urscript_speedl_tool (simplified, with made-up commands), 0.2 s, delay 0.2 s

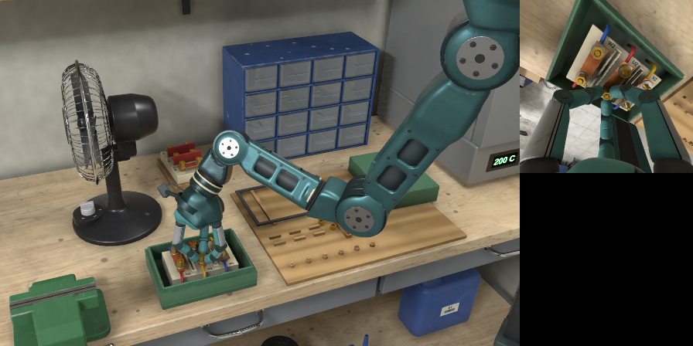R -103 758 905, 0 100 0, 89 0 45, 14, tips 0 -14 151, 13 7 150, -14 8 151. Base. Camera 833, 1 53 85, 100 -2 0

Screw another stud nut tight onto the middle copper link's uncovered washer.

speedl(in_tool([0.000, -0.002, -0.001, -0.01, 0.01, -1.66]), a=5)
rq_move(251)
set_thumb([0.000, 0.045, -0.022])
set_index([-0.054, -0.032, -0.028])
set_middle([0.037, -0.024, -0.027])
set_base([0.000, 0.000, 0.00])
